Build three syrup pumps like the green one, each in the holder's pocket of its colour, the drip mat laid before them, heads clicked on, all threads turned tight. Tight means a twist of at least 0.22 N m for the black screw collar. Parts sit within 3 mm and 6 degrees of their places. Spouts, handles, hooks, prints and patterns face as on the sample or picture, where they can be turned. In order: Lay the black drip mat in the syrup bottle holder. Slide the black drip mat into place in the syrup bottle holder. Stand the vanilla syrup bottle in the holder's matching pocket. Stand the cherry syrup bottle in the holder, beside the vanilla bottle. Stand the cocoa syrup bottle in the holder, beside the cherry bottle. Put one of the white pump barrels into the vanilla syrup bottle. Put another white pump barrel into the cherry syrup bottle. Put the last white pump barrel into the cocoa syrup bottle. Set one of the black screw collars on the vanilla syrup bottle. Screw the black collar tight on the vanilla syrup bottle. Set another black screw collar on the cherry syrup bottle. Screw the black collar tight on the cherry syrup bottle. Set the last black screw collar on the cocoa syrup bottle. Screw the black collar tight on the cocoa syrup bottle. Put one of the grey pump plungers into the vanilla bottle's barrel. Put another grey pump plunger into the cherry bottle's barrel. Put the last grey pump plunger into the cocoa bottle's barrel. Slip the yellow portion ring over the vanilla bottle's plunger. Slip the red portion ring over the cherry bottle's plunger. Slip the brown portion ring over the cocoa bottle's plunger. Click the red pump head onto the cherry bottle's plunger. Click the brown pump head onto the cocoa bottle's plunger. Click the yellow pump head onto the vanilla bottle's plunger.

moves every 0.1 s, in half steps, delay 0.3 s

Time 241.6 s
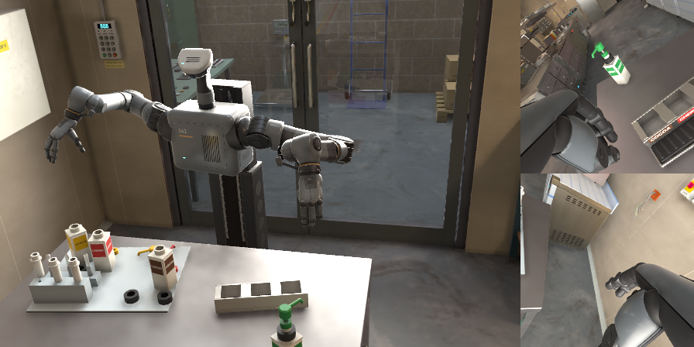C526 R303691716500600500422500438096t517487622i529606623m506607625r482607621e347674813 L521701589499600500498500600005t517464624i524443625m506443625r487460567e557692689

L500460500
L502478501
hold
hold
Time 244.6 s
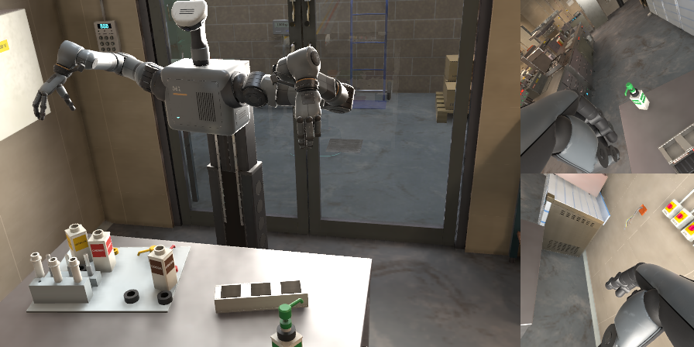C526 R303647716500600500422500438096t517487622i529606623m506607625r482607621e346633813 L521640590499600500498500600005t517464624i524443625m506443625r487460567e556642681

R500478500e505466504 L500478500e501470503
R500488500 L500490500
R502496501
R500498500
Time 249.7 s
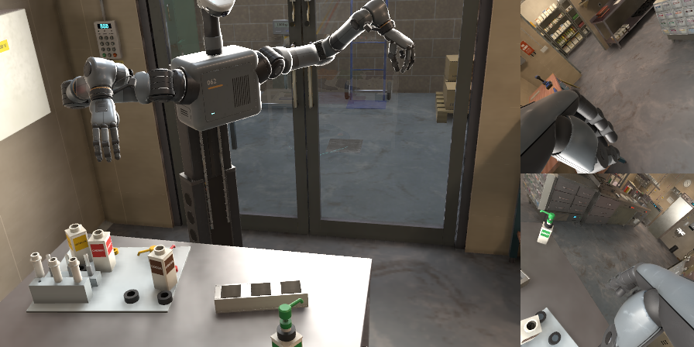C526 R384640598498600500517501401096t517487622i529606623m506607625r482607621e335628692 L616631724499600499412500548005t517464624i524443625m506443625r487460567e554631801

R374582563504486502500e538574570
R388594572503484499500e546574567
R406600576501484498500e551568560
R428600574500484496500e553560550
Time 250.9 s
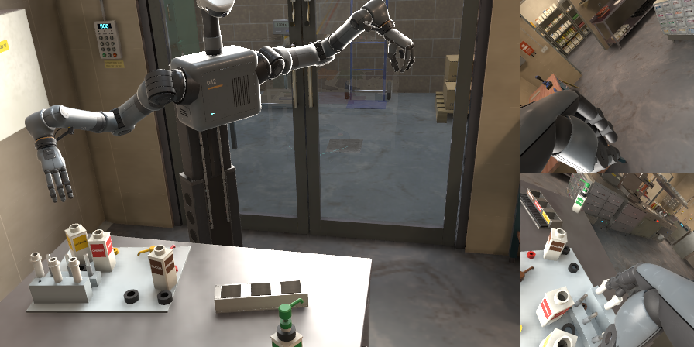C526 R329686632501600501542500409096t517487622i529606623m506607625r482607621e357665725 L616631724499600499412500548005t517464624i524443625m506443625r487460567e554632800

hold
Rr501490501
Rr504458495
Rr505437468
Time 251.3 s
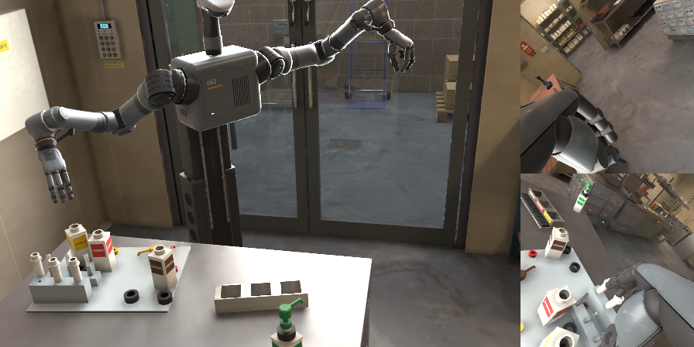C526 R329687632501600501543500410096t517487622i529606623m506607625r482607621e358665725 L616631724499600499412500548005t517464624i524443625m506443625r487460567e554632800

Rr504447448
Rr501475453
hold
hold
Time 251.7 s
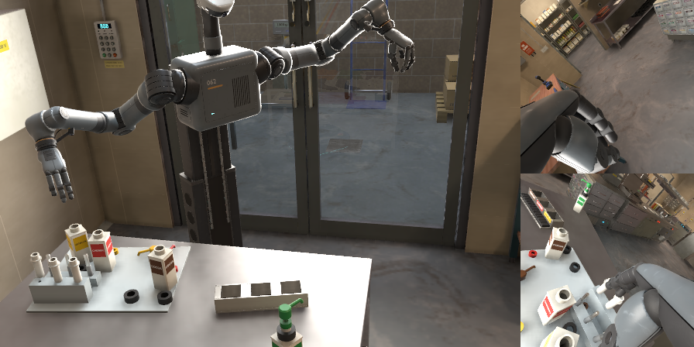C526 R329687632501600501543501410096t517487622i529606623m506607625r487552605e358665725 L616631724499600499412500548005t517464624i524443625m506443625r487460567e554632801

R499504502500498500500r500500497
R499520502500492500500t500506502i499494501m500494500e509520489
R499544502500488500500t500511502i499489501m500488500e519538480
R500572500500486500500t500512502i499489501m500488500e522536483
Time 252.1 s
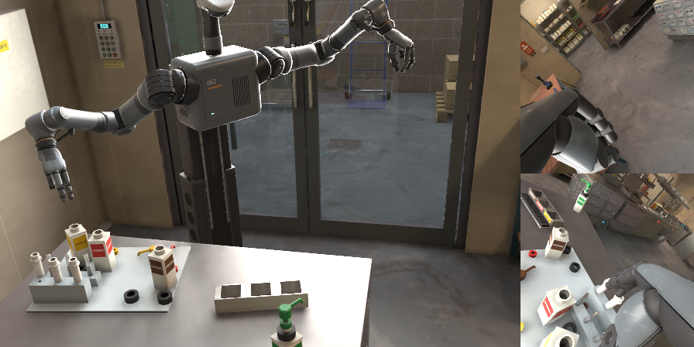C526 R329687632501600501543501410096t517487622i529606623m506607625r487540568e358665725 L616631724499600499412500548005t517464624i524443625m506443625r487460567e554632800

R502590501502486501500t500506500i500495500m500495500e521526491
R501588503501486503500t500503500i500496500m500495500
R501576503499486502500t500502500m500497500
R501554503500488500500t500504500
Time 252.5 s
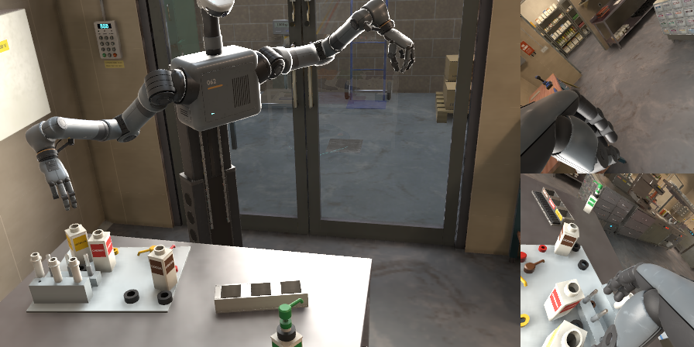C526 R329698633501600501551501414081t517498624i528595625m506596625r487540567e361671722 L616631724499600499412500548005t517464624i524443625m506443625r487460567e554632801

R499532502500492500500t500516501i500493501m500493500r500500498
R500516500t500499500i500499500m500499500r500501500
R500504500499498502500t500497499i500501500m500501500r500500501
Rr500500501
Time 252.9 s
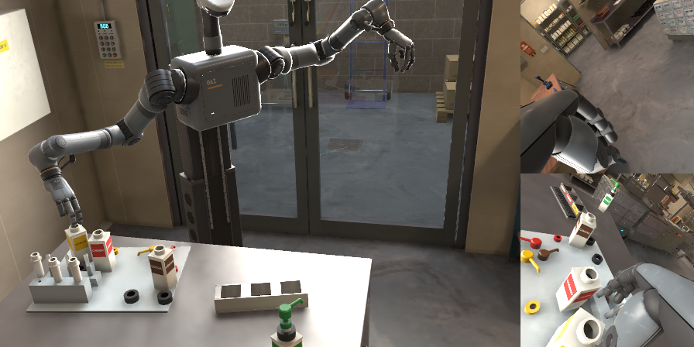C526 R329713633500600502559501419074t517502624i528592625m506592625r487540567e364674721 L616631724499600499412500548005t517464624i524443625m506443625r487460567e554632801

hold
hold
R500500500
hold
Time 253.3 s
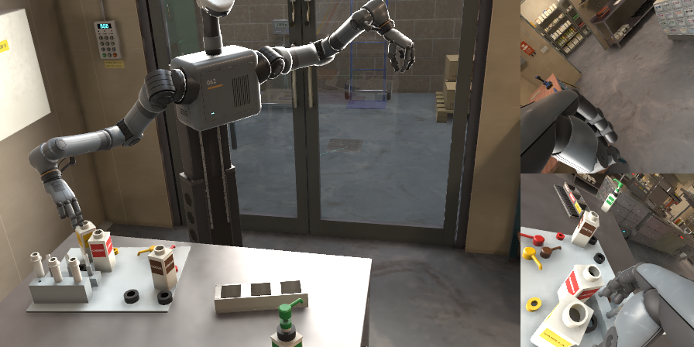C526 R329714633499600501560501420073t517502623i528591625m506592625r487540567e364675721 L616631724499600499412500548005t517464624i524443625m506443625r487460567e554632801

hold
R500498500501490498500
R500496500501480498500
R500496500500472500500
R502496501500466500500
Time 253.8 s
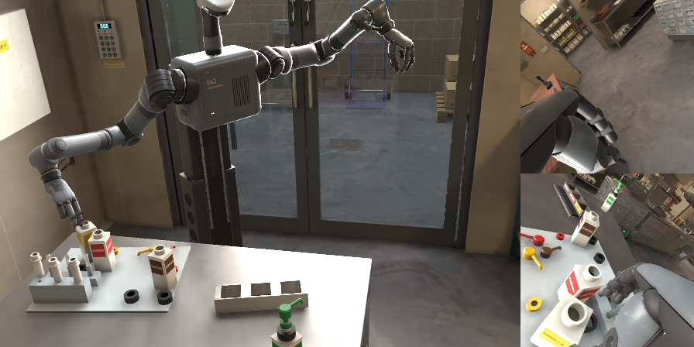C526 R329714633500600501560501420074t517501623i528591625m506592625r487540567e364675721 L616631724499600499412500548005t517464624i524443625m506443625r487460567e554632801

R503496503500464500500
R505496504500464500500
R507496505500464500500
R507496505500464500500
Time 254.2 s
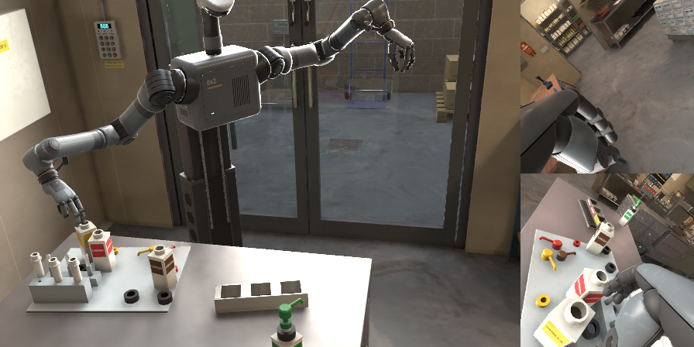C526 R330713633500600501576501436074t517501623i528591625m506592625r487540567e360672718 L616631724499600499412500548005t517464624i524443625m506443625r487460567e554632801

R507498505500464500500
R507498505500464500500
R507500505501464498500
R508500506501464498500
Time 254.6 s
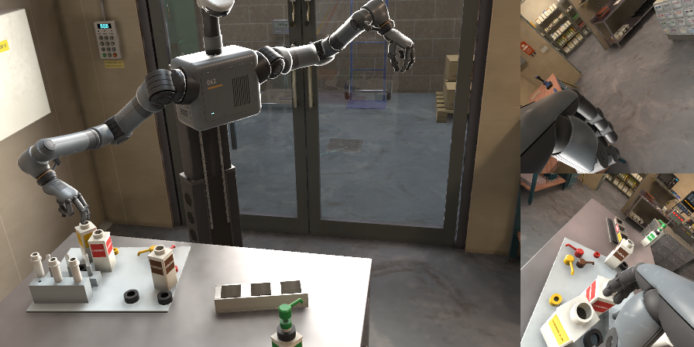C526 R331712634499600501591501459074t517501623i528591625m506592625r487540567e355670714 L616631724499600499412500548005t517464624i524443625m506443625r487460567e554632801

R508500506500464500500e479478489
R508500506502464501500e474468494
R508500508502464501500e478472491
R508500506500464500500e486482488
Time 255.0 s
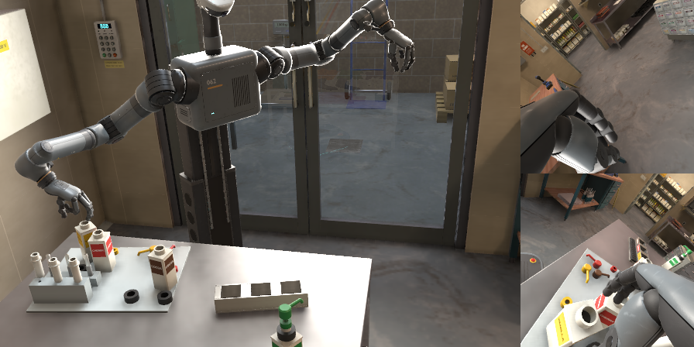C526 R333712636500600501599500485074t517501623i528591625m506592625r487540567e352667711 L616631724499600499412500548005t517464624i524443625m506443625r487460567e554632801

R507502505500466500500e483476489
R507502505500464500500e479466489
R507504505500464500500e481472488
R505504504501464498500
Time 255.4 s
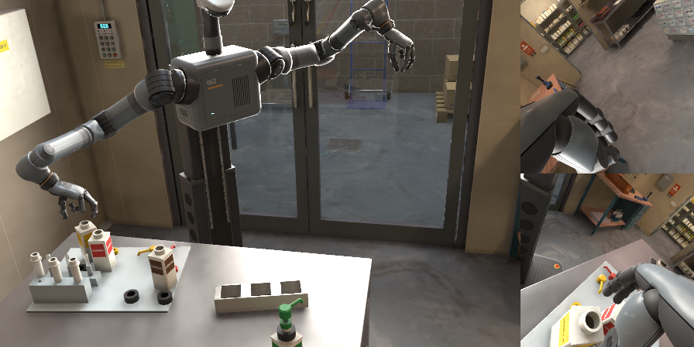C526 R334712637499600502599501512074t517501623i528592625m506592625r487540567e348662709 L616631724499600499412500548005t517464624i524443625m506443625r487460567e554632801

R505504504501464498500
R504502502500466500500e486476486
R504504502500468500500e482464486
R501504503500472500500
